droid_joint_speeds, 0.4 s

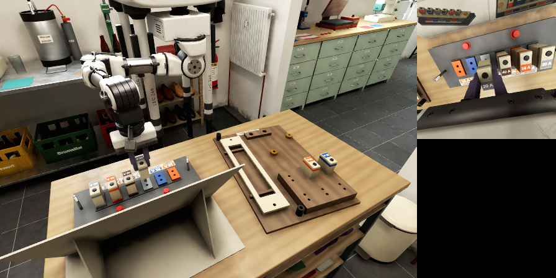R joints 99 95 -82 106 97 -96 11, 574 -345 129, -1 0 -100, -5 -100 0, 25. Torso joints 654. Base. Camera 1094 -419 579, -69 41 -60, 51 86 -1

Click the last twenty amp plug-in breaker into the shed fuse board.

[0.00, -0.05, -0.05, 0.02, -0.06, 0.04, 0.01, 1.00, 0.000, 0.000, 0.000, 0.000]
